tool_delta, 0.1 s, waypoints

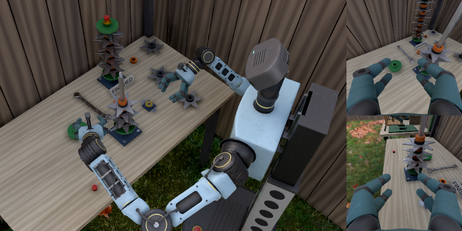R 45 1238 1074, -67 50 -54, -63 0 78, 53, tips 19 -35 131, 19 35 131, -19 35 131, -19 -35 131. L -241 1169 853, -19 50 84, 97 0 22, 53, tips 19 35 131, 19 -35 131, -19 -35 131, -19 35 131. Base. Camera 1429, 4 79 61, 100 -5 0

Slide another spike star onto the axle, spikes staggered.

R411510442535500481501t500500500i500500500r500500500 L500500500499500500501t500500500i500500500m500501500r500500500 B500500500
